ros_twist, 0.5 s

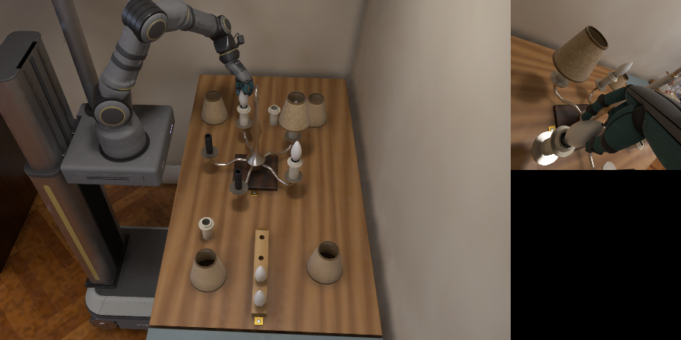R 409 206 234, 0 0 -100, 65 -76 0, 6, tips 1 24 105, 25 49 105, 6 38 58. Base. Camera 481 -927 1165, -2 65 -76, 100 4 1

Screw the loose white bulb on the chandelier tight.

twist: {linear: {x: 0.000, y: 0.000, z: 0.000}, angular: {x: 0.00, y: 0.00, z: 0.00}}
gripper: {position: 0.000}
thumb: {thumb_x: 0.011, thumb_y: -0.002, thumb_z: -0.003}
index: {index_x: -0.007, index_y: 0.004, index_z: -0.001}
middle: {middle_x: 0.000, middle_y: 0.000, middle_z: 0.000}
cmd_vel: {linear: {x: 0.000, y: 0.000}, angular: {z: 0.000}}
